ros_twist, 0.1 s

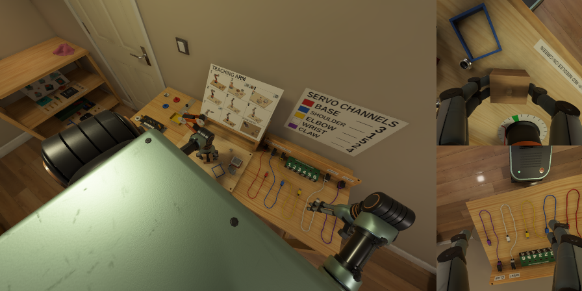R 433 -238 221, 0 0 -100, 0 100 0, 126, tips 0 -75 146, 12 74 147, -12 74 147. L 373 371 34, 0 0 -100, -73 69 0, 56, tips 0 37 145, 12 -36 147, -12 -36 147. Base. Camera 103 46 879, 38 34 -86, 66 -75 0

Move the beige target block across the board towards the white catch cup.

right_twist: {linear: {x: 0.000, y: 0.000, z: 0.000}, angular: {x: 0.00, y: 0.00, z: 0.00}}
right_gripper: {position: 0.126}
right_thumb: {thumb_x: 0.000, thumb_y: 0.000, thumb_z: 0.000}
right_index: {index_x: 0.000, index_y: 0.000, index_z: 0.000}
right_middle: {middle_x: 0.000, middle_y: 0.000, middle_z: 0.000}
left_twist: {linear: {x: 0.002, y: -0.004, z: 0.002}, angular: {x: 0.00, y: 0.00, z: 0.00}}
left_gripper: {position: 0.039}
left_thumb: {thumb_x: 0.000, thumb_y: -0.025, thumb_z: -0.008}
left_index: {index_x: 0.000, index_y: 0.040, index_z: -0.008}
left_middle: {middle_x: 0.000, middle_y: 0.039, middle_z: -0.007}
cmd_vel: {linear: {x: 0.000, y: 0.000}, angular: {z: 0.00}}
